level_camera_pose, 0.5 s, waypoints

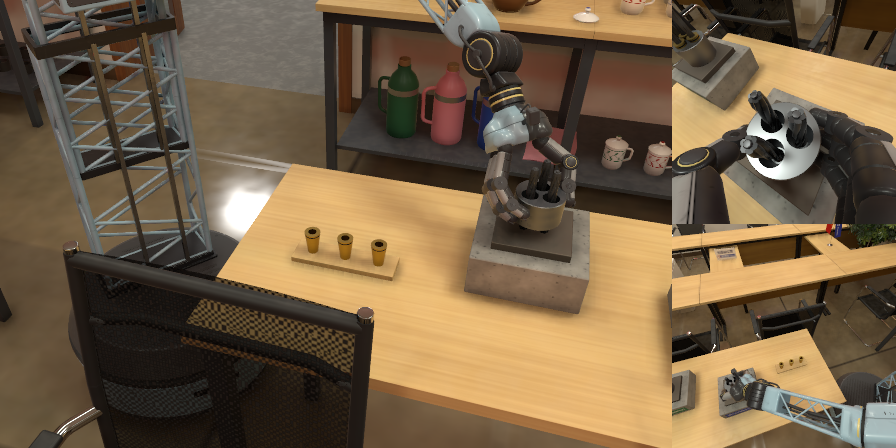R 349 671 919, 27 71 -65, -96 20 -18, 79, tips 0 -50 176, 30 39 178, 0 53 178, -30 45 178. Camera 822, -1 61 79, 100 1 0
R587668480527571435404520482079t500500500i500500500m500500500r500500500

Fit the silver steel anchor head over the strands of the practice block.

R587667480527571435404520482062t500522496i500486497m500486498r500516500
